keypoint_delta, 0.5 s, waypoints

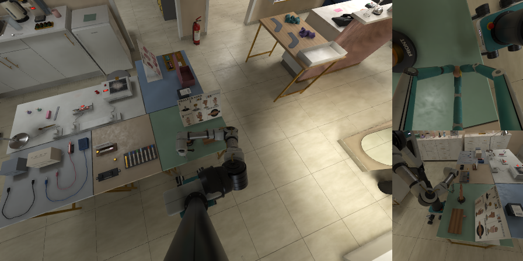R -109 1188 270, -1 100 0, -51 0 -86, 11, tips 0 -13 198, 9 6 199, -10 6 199. Base. Camera 1234, 0 92 40, 100 0 0

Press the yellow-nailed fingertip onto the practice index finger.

R501321571494500489507500507t500514495i481488491m519488491 B500500500
